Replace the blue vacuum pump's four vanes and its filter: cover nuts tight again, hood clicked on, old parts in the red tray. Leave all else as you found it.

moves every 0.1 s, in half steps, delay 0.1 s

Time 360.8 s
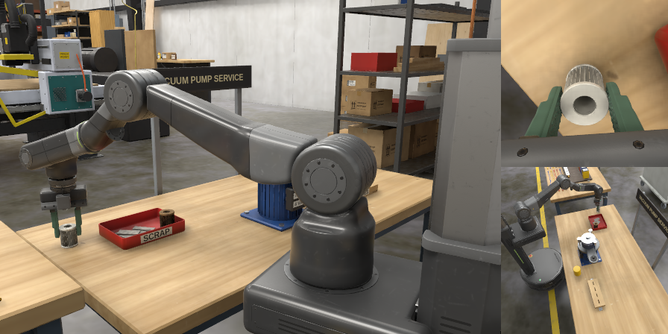C514 R383622538500600500595500530043e448523485

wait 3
R508476504
R519454509
R543436518
R565432527
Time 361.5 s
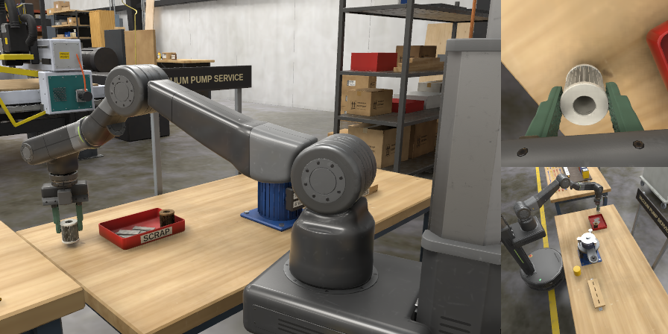C514 R384617539500600500595500530043e449519485

R578432535
R582438537
R586442539
R588442539
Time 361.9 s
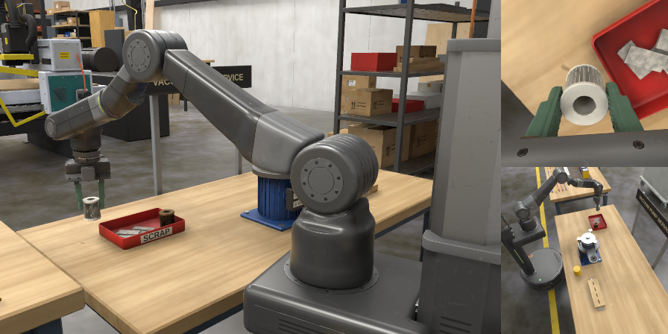C514 R400604546500600500595500530043e459502488

R588444539
R588448539
R588450539
R588450539
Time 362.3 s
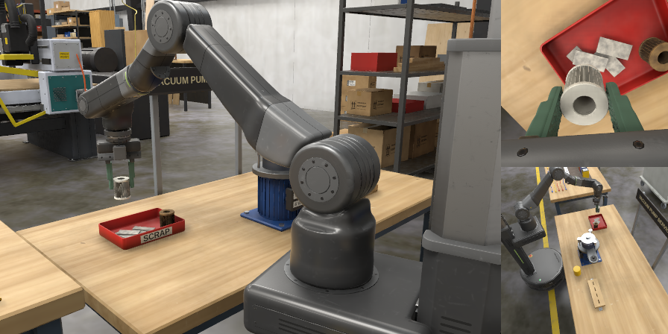C514 R419592555500600500595500530043e471489492

R590450538
R591452540
R590452541
R591454540
